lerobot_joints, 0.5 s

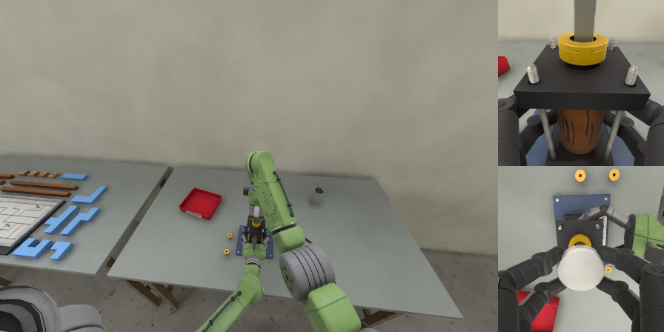R joints -24 20 53 40 120 148 -36, 558 19 234, -1 0 -100, -100 1 1, 33, tips 19 -24 145, 18 24 146, -18 23 145, -18 -24 145. L joints -38 -20 26 71 87 42 -11, 555 19 93, 97 -1 -25, -1 -100 0, 46, tips 19 31 146, 18 -31 146, -18 -31 146, -18 31 146. Torso joints 841. Base. Camera 119 9 847, 76 7 -64, 10 -100 0
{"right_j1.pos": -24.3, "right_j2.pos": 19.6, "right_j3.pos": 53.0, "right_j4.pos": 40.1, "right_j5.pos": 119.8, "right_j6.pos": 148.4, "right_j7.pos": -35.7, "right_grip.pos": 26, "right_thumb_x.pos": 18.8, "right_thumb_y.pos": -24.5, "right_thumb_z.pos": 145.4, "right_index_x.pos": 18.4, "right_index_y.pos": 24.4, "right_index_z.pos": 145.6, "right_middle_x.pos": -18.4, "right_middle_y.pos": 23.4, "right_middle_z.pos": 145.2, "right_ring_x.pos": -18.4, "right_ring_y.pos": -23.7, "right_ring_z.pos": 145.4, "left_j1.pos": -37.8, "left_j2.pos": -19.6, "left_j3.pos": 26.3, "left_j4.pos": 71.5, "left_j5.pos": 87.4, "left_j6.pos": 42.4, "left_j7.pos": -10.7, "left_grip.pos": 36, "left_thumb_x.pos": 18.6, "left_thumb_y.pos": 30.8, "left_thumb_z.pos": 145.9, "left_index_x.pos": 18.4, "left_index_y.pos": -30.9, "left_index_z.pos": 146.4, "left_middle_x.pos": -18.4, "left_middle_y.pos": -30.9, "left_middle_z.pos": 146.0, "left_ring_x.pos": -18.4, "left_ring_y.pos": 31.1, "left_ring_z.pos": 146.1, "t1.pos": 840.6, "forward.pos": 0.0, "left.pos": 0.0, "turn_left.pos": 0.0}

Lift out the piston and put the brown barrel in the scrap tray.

{"right_j1.pos": -24.4, "right_j2.pos": 21.3, "right_j3.pos": 67.0, "right_j4.pos": 26.4, "right_j5.pos": 116.2, "right_j6.pos": 152.7, "right_j7.pos": -39.2, "right_grip.pos": 14, "right_thumb_x.pos": 18.8, "right_thumb_y.pos": 5.7, "right_thumb_z.pos": 130.4, "right_index_x.pos": 18.4, "right_index_y.pos": -19.7, "right_index_z.pos": 120.6, "right_middle_x.pos": -18.4, "right_middle_y.pos": -17.8, "right_middle_z.pos": 121.3, "right_ring_x.pos": -18.4, "right_ring_y.pos": 18.5, "right_ring_z.pos": 121.4, "left_j1.pos": -37.9, "left_j2.pos": -17.9, "left_j3.pos": 22.3, "left_j4.pos": 73.9, "left_j5.pos": 87.0, "left_j6.pos": 42.4, "left_j7.pos": -10.5, "left_grip.pos": 25, "left_thumb_x.pos": 18.4, "left_thumb_y.pos": -2.8, "left_thumb_z.pos": 131.7, "left_index_x.pos": 18.4, "left_index_y.pos": 17.9, "left_index_z.pos": 120.7, "left_middle_x.pos": -18.4, "left_middle_y.pos": 16.9, "left_middle_z.pos": 121.5, "left_ring_x.pos": -18.4, "left_ring_y.pos": -16.9, "left_ring_z.pos": 122.2, "t1.pos": 842.7, "forward.pos": 0.0, "left.pos": 0.0, "turn_left.pos": 0.0}
